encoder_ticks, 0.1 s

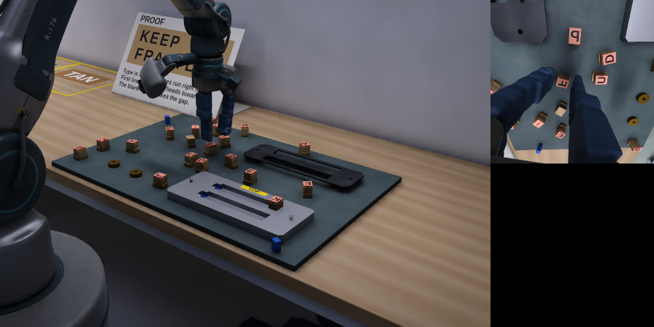R joints -10 31 99 -1 51 -65, 575 98 71, -2 -1 -100, -97 26 1, 28. Torso joints 125. Base. Camera -260 -699 523, 70 58 -41, 64 -77 1
1931,2396,3175,2042,2630,1313,28,125,0,0,2048

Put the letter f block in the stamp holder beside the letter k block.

1927,2408,3173,2054,2612,1315,28,125,0,0,2048
